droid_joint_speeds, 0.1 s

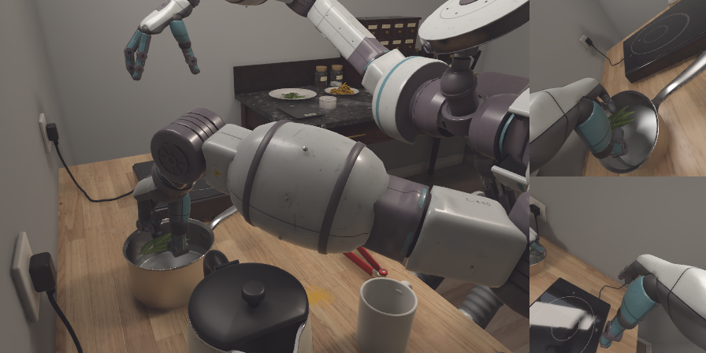R joints 14 128 37 99 107 -62 33, 741 -368 322, 0 0 -100, 100 0 0, 119, tips 21 -14 152, 30 130 154, 6 130 155. L joints 126 33 -82 83 99 -62 -23, 858 12 84, 10 2 -99, -33 94 -1, 21, tips 24 -30 134, 25 -88 135, 9 -55 83. Torso joints 318. Camera 938 610 489, -38 -82 -43, -90 43 -1

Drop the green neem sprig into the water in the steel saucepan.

[0.00, -0.01, 0.00, 0.00, 0.00, 0.00, -0.01, 0.00, 0.000, 0.000, 0.000, 0.000, 0.000, 0.000, 0.000, 0.000, 0.000, -0.02, 0.00, 0.00, 0.01, -0.02, 0.02, 0.01, 0.84, -0.001, 0.010, 0.005, 0.000, -0.013, 0.010, 0.000, 0.000, 0.000, 0.000]
